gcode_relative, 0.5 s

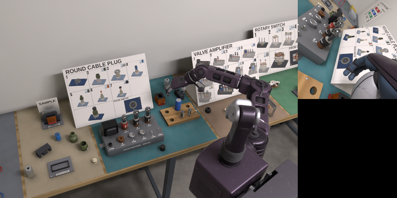R 567 -259 150, 22 -4 -97, 52 85 9, 48, tips 12 9 104, 20 69 105, 5 70 105, -8 34 55, -18 33 50. Base. Camera -213 533 1162, 56 -45 -69, -60 -80 4

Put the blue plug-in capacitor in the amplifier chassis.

G91 G1 X-1.0 Y-35.6 Z-10.3 A-1.2 B3.2 C4.9 S48.3
